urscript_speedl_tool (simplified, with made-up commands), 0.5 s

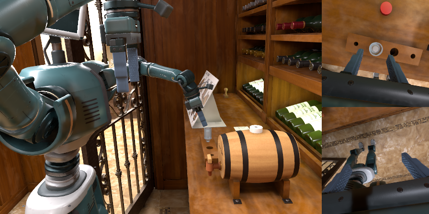R -71 82 532, 0 100 0, -8 0 -100, 110. L 166 371 1094, 34 94 -3, -6 -1 -100, 52. Base. Camera 502, -2 26 97, 100 6 0

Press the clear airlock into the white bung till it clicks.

right: speedl(in_tool([0.000, 0.000, 0.000, 0.00, 0.00, 0.00]), a=5)
right: rq_move(0)
left: speedl(in_tool([-0.002, 0.000, 0.074, 0.00, 0.00, 0.00]), a=5)
left: rq_move(135)
set_base([0.000, 0.000, 0.000])
